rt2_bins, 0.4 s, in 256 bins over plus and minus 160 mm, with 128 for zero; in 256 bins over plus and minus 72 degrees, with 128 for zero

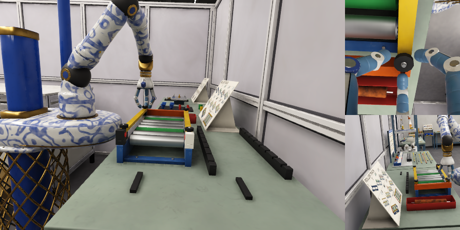R 302 250 121, 0 1 -100, -89 45 0, 40, tips 0 -28 147, 24 14 147, -24 14 147. Base. Camera 487 -838 286, -3 98 -19, 100 4 4

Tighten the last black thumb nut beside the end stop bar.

0 128 127 128 128 128 128 199 128 133 128 124 126 128 131 126 128 128 128 128
